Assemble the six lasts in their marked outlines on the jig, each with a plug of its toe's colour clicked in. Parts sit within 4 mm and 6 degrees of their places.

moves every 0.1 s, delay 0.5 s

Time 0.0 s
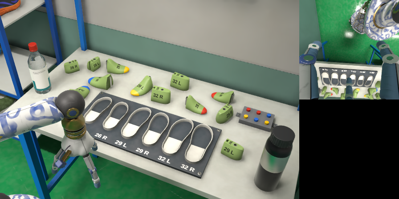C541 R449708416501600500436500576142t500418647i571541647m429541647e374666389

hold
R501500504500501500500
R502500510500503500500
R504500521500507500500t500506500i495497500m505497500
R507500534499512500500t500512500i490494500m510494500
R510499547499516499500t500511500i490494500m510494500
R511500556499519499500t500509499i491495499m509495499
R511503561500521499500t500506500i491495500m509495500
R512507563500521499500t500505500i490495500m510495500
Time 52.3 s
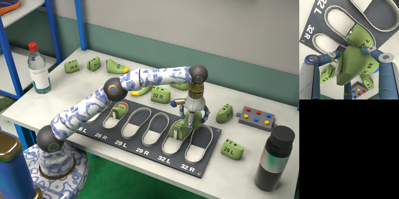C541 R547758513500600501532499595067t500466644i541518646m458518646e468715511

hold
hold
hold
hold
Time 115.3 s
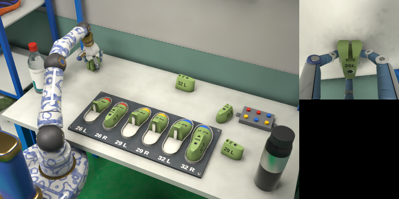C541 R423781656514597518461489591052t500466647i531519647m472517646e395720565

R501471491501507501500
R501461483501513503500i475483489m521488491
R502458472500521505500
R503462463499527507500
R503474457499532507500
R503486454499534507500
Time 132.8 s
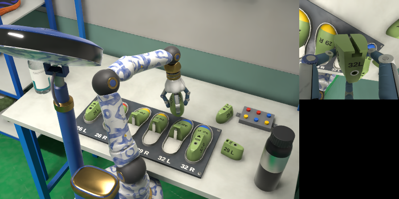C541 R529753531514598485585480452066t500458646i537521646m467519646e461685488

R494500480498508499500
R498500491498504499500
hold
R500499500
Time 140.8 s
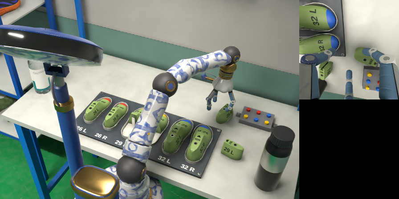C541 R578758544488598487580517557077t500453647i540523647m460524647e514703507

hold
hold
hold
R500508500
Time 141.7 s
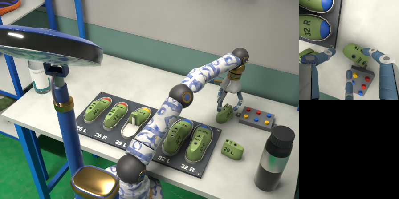C541 R586764548487598486566519573077t500453647i540523647m460524647e530718509

R500517500t500504499i495497499m505497499
R500511500t500502500i499499500m501499500e497503504
Re497502503
R500501500t500499500
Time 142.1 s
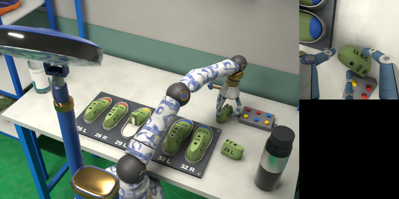C541 R586773548487598486565519573077t500453647i540523647m460524647e527717511

hold
Rt500503500i497499500m502499500
Rt500509500i492496500m507496500
Rt500502500i498499500m501499500
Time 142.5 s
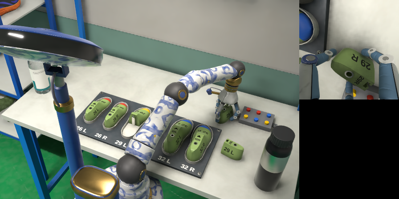C541 R586781549488598485565519573071t500456647i538522647m462522646e526718512

Rt500505499i492495498m508496499
Rt500511497i485491495m516491496
Rt500518495i477487492m524487492
hold
hold
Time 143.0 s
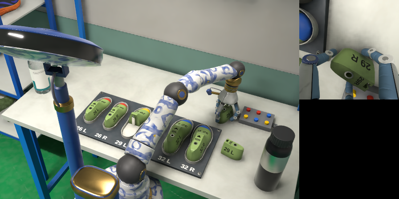C541 R586781549488598486565519573068t500459647i536521647m463521647e525718513

R500493499
R498485498
R490473495
R479462492500498500500
R466456487500497500500
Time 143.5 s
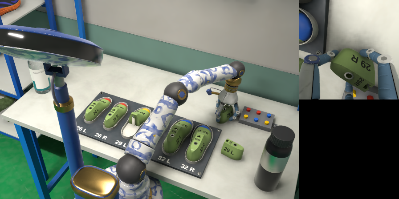C541 R586781549488598486565519573061t500462646i534519646m466519646e525718513

R457455481500496500500
R449464478500495501500
R444475476499495501500e450458472
R443487475499495501500e452463466
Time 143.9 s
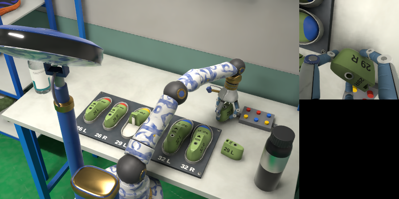C541 R584776548488598486565519573061t500462646i534519646m466519646e524715512

R443495475499494501500
R443499475499494501500
R443499476499495500500
R442499475499495500500
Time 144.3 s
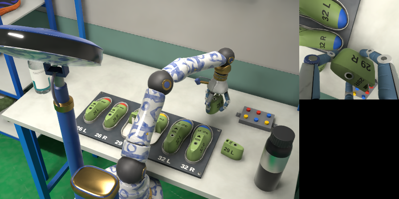C541 R568759541489598486561518577061t500462646i534519646m466519646e507697504

R443499475499494501500
R444500476499494501500t500515496i477489493
R445500477499495501500
R450499479499496501500
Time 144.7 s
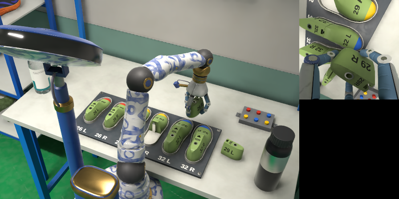C541 R544756530490598485555518582061t500462646i534519646m466519646e489682487

R458500482499496501500
R471503487499497501500
R482505492
R491504497
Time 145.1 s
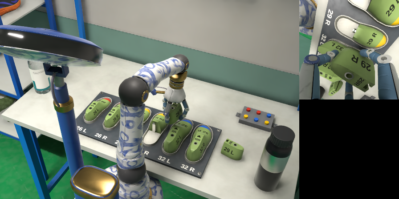C541 R520756520492598484548518586061t500462646i534519646m466519646e487675461

hold
hold
hold
R499504500500499500500
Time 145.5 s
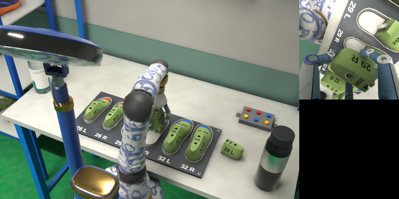C541 R503756512493598483543519588061t500463646i534519646m466519646e491675446

R497508500501498500500
R498508500m523490492
R499506500
R501505501
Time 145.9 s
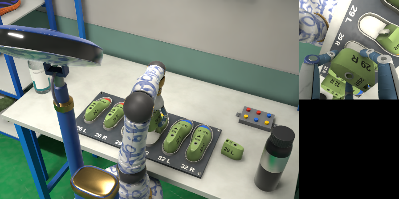C541 R500757512492598482543520588061t500463646i534519646m466519646e491675445

R501503502
R501501502
R501501502499500500500
R501502502
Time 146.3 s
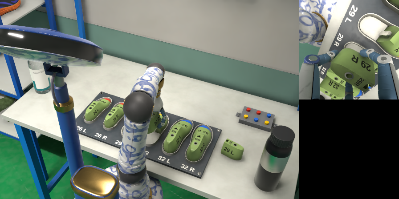C541 R500760512492598483541519589061t500463646i534519646m466519646e491675445

R501503502499500500500
R500504501499500500500
R500504501499500501500
hold
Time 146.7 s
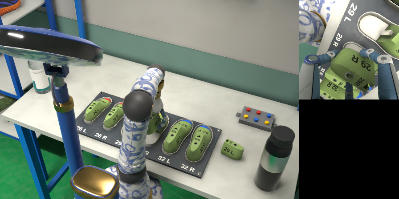C541 R500762512492598483541519589061t500463646i534519646m466520646e490675447

hold
Ri477490493
hold
R500501500499500500500t500517495i475489491m525489491
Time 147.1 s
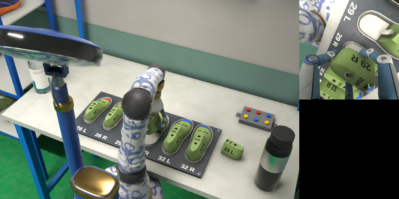C541 R500763512492598481541520589061t500462646i534519646m466519646e490675449

R500504501498500501500t500518494i473488490m526488490
R501508501497501502500
R501513501496501502500t500519494m527488490
R501515501496500501500
R500516501498500501500
R500516501
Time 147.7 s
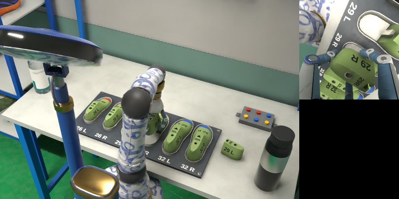C541 R500763512492598481541521589061t500462646i534519646m466519646e489675450

R501514501
R501512501
R500508501
R500505501
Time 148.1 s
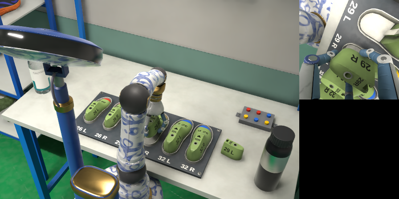C541 R500767512490597476541526587060t500462646i534519646m466519646e487675455

hold
hold
hold
R500500501500500500500
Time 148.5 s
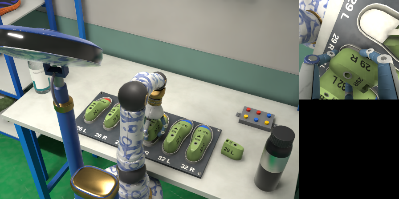C541 R500773512489597476541526587060t500462646i534518646m466518646e486675458

hold
hold
hold
Rt500512497i483494496m517494496
Rt500502500i497499500m503499500
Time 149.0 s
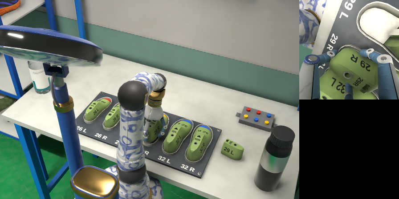C541 R500774512489597476541526587060t500462646i534518646m466518646e486675459

R500499500t500499500i501500500m499500500
R500495500t500499500i501501500m499501500
R501485500499500500500t500499500i501501500m499501500
R501475500501500499500t500499500
R503466498512500494500
R507464495523500489500t500500499
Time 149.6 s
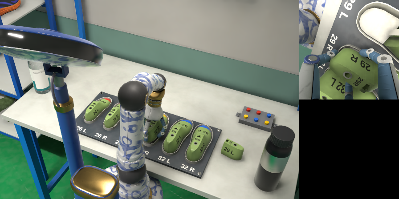C541 R500774512490597477541525588062t500461646i534519646m466518646e486675458

R514476494519500492500t500500499
R519492497t500499500i501501500m499501500
R518502501
R514504499m499502500
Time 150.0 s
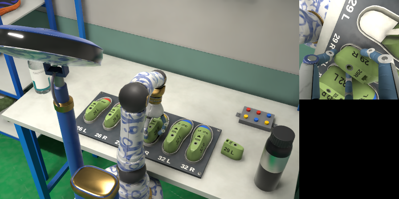C541 R500770512490597477541525587066t500459647i536519646m464519646e487675455

R508507499i501501500
R503510500
R500510500
R499509499m500500501
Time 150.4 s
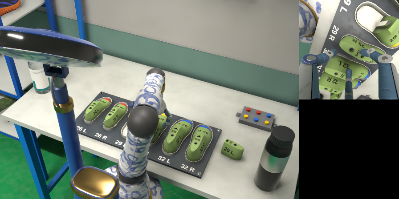C541 R506759511500600500543500590066t500458646i536520646m464520646e494678433

Ri500499501
R500505500
Ri501500503
hold
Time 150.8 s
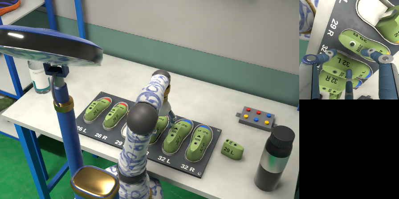C541 R510762512500600500543500590069t500458646i537521646m463521646e494677435

R500504499
R502497499i502501503
R505490499499498499500t500497500i504502503m498501500
R514485498499493499500t500496500i505503501m496502500
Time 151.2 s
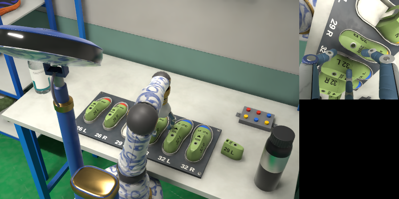C541 R509763512499600501543499590069t500458646i536521645m463521647e494677434

R525484494499487498500t500496500i503502499e506501497
R539490491498481497500i501501498e508501500
R549496489497477496500e507500504
R555500488496473495500e506499508
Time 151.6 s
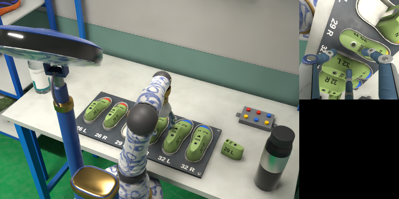C541 R510761511499600501542500591070t500458646i538522648m463521647e494677434

R558500487496472495500
R560500486496471496500
R559500486496472496500e507499516
R559501486495472495500e510500517
